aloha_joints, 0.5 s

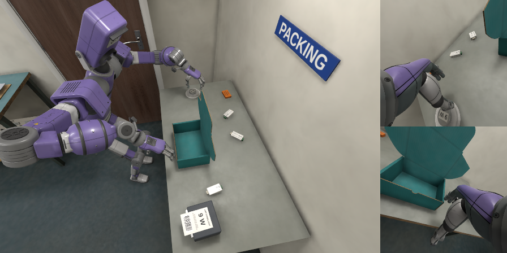R joints 39 113 -17 138 64 -44 62, 414 -312 139, 0 0 -100, 100 0 0, 96, tips 15 -12 123, 21 106 124, 4 106 125, -13 107 122. L joints 82 49 -39 119 47 -92 43, 535 193 132, 0 0 -100, -100 9 0, 69, tips 15 -5 124, 21 -90 126, 4 -89 125, -12 -90 122. Torso joints 361. Base. Camera 621 -700 848, -9 62 -78, 99 10 -4
[1.425, 0.847, -0.685, 2.083, 0.827, -1.601, 0.753, 0.72, 0.015, -0.005, 0.124, 0.021, -0.090, 0.126, 0.004, -0.089, 0.125, -0.012, -0.090, 0.122, 0.686, 1.970, -0.305, 2.416, 1.120, -0.763, 1.084, 1.00, 0.015, -0.012, 0.123, 0.021, 0.106, 0.124, 0.004, 0.106, 0.125, -0.013, 0.107, 0.122, 0.361, 0.000, 0.000, 0.000]

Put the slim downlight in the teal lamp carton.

[1.166, 1.100, -0.546, 2.086, 0.930, -1.327, 0.601, 0.73, 0.015, -0.004, 0.124, 0.021, -0.089, 0.126, 0.004, -0.089, 0.125, -0.012, -0.089, 0.122, 0.689, 1.975, -0.303, 2.416, 1.127, -0.762, 1.082, 1.00, 0.015, -0.012, 0.123, 0.021, 0.106, 0.124, 0.004, 0.106, 0.125, -0.013, 0.107, 0.122, 0.359, 0.000, 0.000, 0.000]
